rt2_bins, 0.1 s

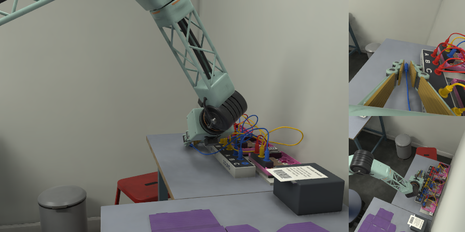R 844 536 28, -6 87 -49, 100 6 0, 20. Base. Camera 550 -660 385, 19 96 -21, 98 -19 0

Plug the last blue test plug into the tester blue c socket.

0 128 128 128 128 128 128 227 128 128 128
